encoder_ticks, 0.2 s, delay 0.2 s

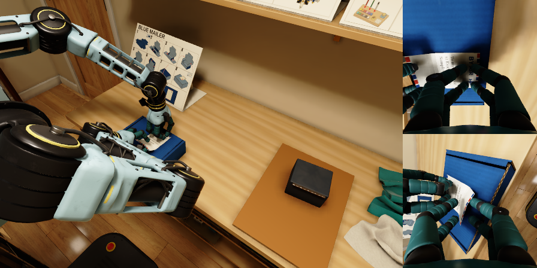R joints 40 20 -94 111 -1 -91 -102, 381 0 96, 64 0 -77, -74 -27 -62, 19, tips 18 -28 131, 19 7 132, -19 4 130, -19 -30 131. L joints 86 0 -124 66 -79 58 62, 481 -8 86, 1 1 -100, 100 -5 1, 5, tips 19 9 131, 19 -12 131, -19 -9 131, -19 9 131. Torso joints 811. Base. Camera 50 -493 743, 57 40 -72, 58 -81 2
2502,2278,983,3316,2035,1012,886,19,18,-28,131,19,7,132,-19,4,130,-19,-30,131,3030,2047,636,2804,1145,2703,2750,5,19,9,131,19,-12,131,-19,-9,131,-19,9,131,811,0,0,2048

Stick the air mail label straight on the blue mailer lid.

2510,2279,1050,3316,2193,1010,824,19,18,-28,131,19,7,132,-19,4,130,-19,-30,131,3021,2043,635,2793,1147,2701,2744,7,19,11,132,19,-11,131,-19,-13,133,-19,15,133,811,0,0,2048
